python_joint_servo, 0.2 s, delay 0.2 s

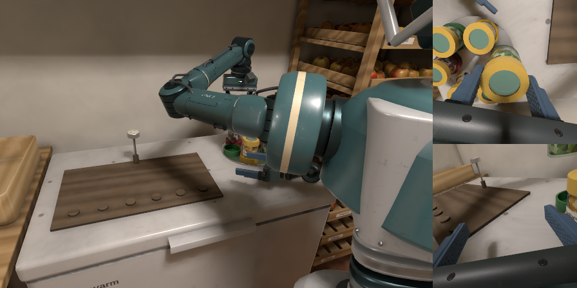R joints 55 -9 -100 74 -86 -8 -36, 333 338 60, 8 99 -10, 100 -8 0, 108. L joints 72 66 -52 94 84 -111 -134, 451 406 197, 0 0 -100, -36 93 0, 59. Torso joints 406. Base. Camera -413 219 506, 85 25 -45, 31 -95 5
right.servo_j([0.969, -0.164, -1.753, 1.285, -1.498, -0.137, -0.623])
right.gripper.move(0.108)
left.servo_j([1.248, 1.148, -0.907, 1.645, 1.461, -1.943, -2.342])
left.gripper.move(0.059)
torso.move(0.406)
base.move(0.000, 0.000, 0.000)

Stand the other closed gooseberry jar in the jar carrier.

right.servo_j([1.153, 0.013, -1.859, 1.594, -1.062, -0.254, -0.915])
left.servo_j([1.179, 1.105, -0.968, 1.517, 1.380, -1.803, -2.370])
left.gripper.move(0.051)
